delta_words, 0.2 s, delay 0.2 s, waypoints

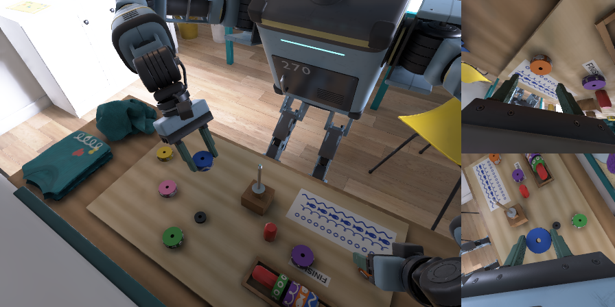R -81 444 372, 33 87 -36, -74 1 -67, 48. L 276 541 178, 3 86 51, -100 0 6, 76. Base. Camera 1416, -3 75 66, 100 4 0

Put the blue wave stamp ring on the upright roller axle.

R right 76 up 24 near 5 tipaway 0 close 10 L down 1 cw 1 B500501500
